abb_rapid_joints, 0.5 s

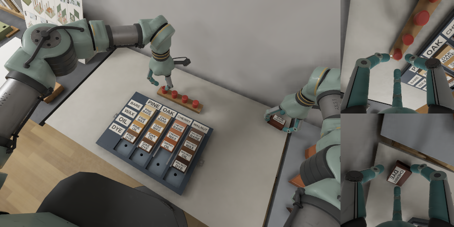R joints 82 33 -92 35 -118 97 -10, 640 -413 25, -1 1 -100, -95 31 1, 67, tips 0 -41 146, 36 21 147, -36 21 147. L joints 96 10 -111 58 -101 90 -110, 620 72 77, 0 0 -100, -64 -77 0, 39, tips 0 28 146, 24 -13 146, -23 -13 146. Torso joints 388. Base. Camera 212 -118 655, 43 17 -88, 34 -94 -2
T_ROB_R: MoveAbsJ [82.4,33.1,-92.3,34.9,-117.7,97.2,-9.6], vmax, fine, tool0;
T_ROB_R: g_MoveTo 66.9;
T_ROB_R: Set_thumb [0.0,-41.3,146.3];
T_ROB_R: Set_index [36.2,20.8,146.6];
T_ROB_R: Set_middle [-35.8,20.6,146.5];
T_ROB_L: MoveAbsJ [95.6,9.5,-111.0,58.4,-101.2,90.3,-110.1], vmax, fine, tool0;
T_ROB_L: g_MoveTo 39.3;
T_ROB_L: Set_thumb [0.0,28.1,146.5];
T_ROB_L: Set_index [24.3,-13.4,146.2];
T_ROB_L: Set_middle [-23.5,-13.5,146.2];
Set_torso [387.6];
Set_base [0.0,0.0,0.0];

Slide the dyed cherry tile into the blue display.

T_ROB_R: MoveAbsJ [82.0,32.9,-92.2,34.4,-117.6,96.8,-9.7], vmax, fine, tool0;
T_ROB_R: g_MoveTo 66.6;
T_ROB_R: Set_thumb [0.0,-41.9,146.3];
T_ROB_R: Set_index [36.3,21.4,146.6];
T_ROB_R: Set_middle [-35.8,20.8,146.5];
T_ROB_L: g_MoveTo 39.5;
T_ROB_L: Set_thumb [0.0,27.8,145.9];
T_ROB_L: Set_index [24.7,-13.5,146.3];
T_ROB_L: Set_middle [-23.8,-13.7,146.3];
